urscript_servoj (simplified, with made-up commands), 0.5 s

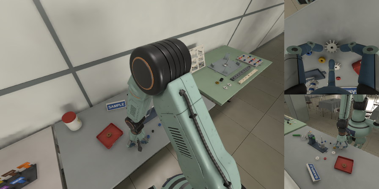R joints -18 33 130 -12 11 -23, 325 112 29, -1 -1 -100, 60 80 -1, 49, tips 0 -33 133, 28 16 133, -28 16 133. Torso joints 291. Base. Camera 47 182 754, 65 -24 -73, -35 -94 0
servoj([-0.3100, 0.5775, 2.2757, -0.2145, 0.1879, -0.4068])
rq_move(168)
set_thumb([0.000, -0.033, 0.133])
set_index([0.028, 0.016, 0.133])
set_middle([-0.028, 0.016, 0.133])
set_torso([0.291])
set_base([0.000, 0.000, 0.0000])

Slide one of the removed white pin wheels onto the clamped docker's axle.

servoj([-0.3109, 0.6068, 2.2723, -0.2425, 0.1600, -0.3777])
set_index([0.028, 0.016, 0.134])
